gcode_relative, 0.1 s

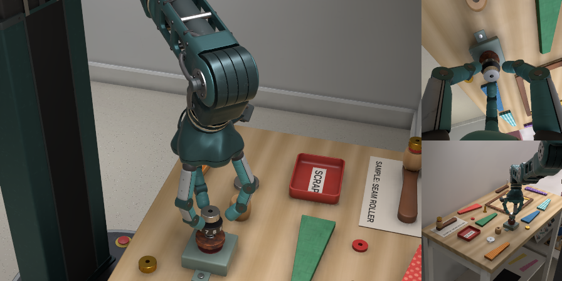R 485 -278 92, 9 -7 -99, 80 -59 12, 39, tips 0 -28 153, 25 14 152, -24 14 152. Base. Camera 853 -910 707, -42 72 -56, 86 51 0

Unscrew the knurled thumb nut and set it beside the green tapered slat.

G91 G1 X0.3 Y-0.1 Z-0.1 A-0.1 B0.0 C-12.4 S39.6
